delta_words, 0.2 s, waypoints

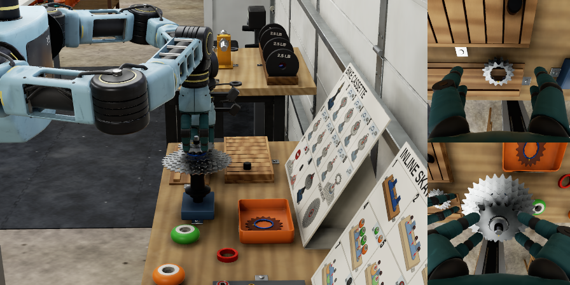R -47 531 1407, -1 100 0, 1 0 -100, 54, tips 19 -35 118, 19 35 118, -19 35 117, -19 -35 118. L -38 627 1600, 0 100 0, -1 0 -100, 112, tips 19 66 131, 19 -66 131, -19 -66 131, -19 66 131. Base. Camera 682, -1 35 94, 100 2 0

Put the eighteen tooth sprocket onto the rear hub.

R down 3 close 15t500506499i501490497m500492498r500509498 L right 0 tipaway 0t500500500i500500500m500500500r500501500 B500500500
